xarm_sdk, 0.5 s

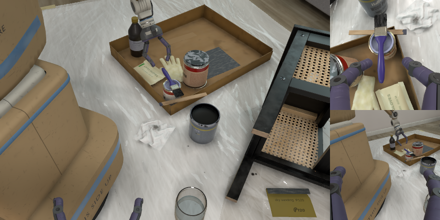R 406 -103 438, -48 85 -20, 88 45 -18, 126, tips 0 -74 146, 0 74 147. L 221 607 203, 48 -28 -83, -69 -71 -16, 49, tips 0 37 147, 0 -29 147. Camera 597 -248 942, -25 61 -75, 92 39 0
right.set_servo_cartesian([405.7, -102.5, 437.6, -137.6, -74.3, 75.8])
right.set_gripper_position(850)
right.move_thumb(0.0, -74.4, 146.1)
right.move_index(0.0, 73.6, 146.7)
left.set_servo_cartesian([221.2, 606.8, 203.2, -169.4, -32.4, -49.9])
left.set_gripper_position(329)
left.move_thumb(0.0, 36.8, 146.5)
left.move_index(0.0, -28.7, 147.1)

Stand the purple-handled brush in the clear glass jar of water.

right.set_servo_cartesian([405.6, -102.6, 437.7, -137.2, -74.4, 75.5])
left.set_servo_cartesian([218.5, 630.6, 184.8, -169.0, -26.0, -50.1])
left.set_gripper_position(160)
left.move_thumb(0.0, 21.5, 143.6)
left.move_index(0.0, -13.5, 143.1)
